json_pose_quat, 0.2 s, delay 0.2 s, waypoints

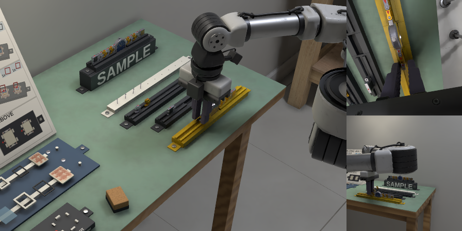R 557 -132 856, 0 -1 -100, -97 24 -1, 14. Camera 227 855 1688, 29 -72 -63, -90 -42 7
{"arm": {"position": [0.557, -0.132, 0.856], "rotation": [0.003, 0.618, -0.786, 0.006], "gripper": 0.014}}

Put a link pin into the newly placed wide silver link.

{"arm": {"position": [0.564, -0.134, 0.877], "rotation": [0.003, 0.619, -0.786, 0.007]}}
